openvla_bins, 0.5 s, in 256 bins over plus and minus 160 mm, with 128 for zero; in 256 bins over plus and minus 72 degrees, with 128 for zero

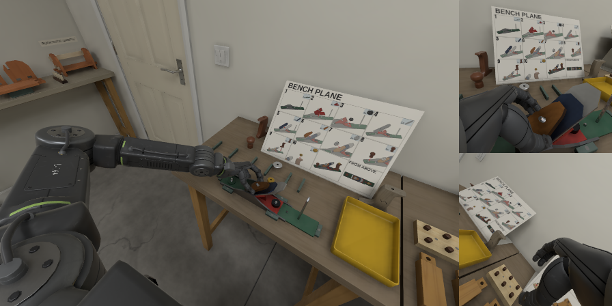R 529 203 272, 11 40 91, 25 -90 36, 52, tips 11 7 104, 18 72 105, 3 72 105, -8 31 50, -17 32 45. L 87 103 583, 59 79 19, -55 56 -62, 39, tips 13 -11 105, 20 -62 105, 5 -65 105, -9 -36 47, -18 -35 43. Base. Camera 1374, 0 -74 -67

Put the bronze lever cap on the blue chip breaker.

128 128 128 128 128 128 164 128 128 128 128 128 128 128 128 128 128 128 128 128 128 128 128 128 128 128 128 128 76 128 128 128 128 128 128 128 128 128 128 128 128 128 128 128 128 128 128
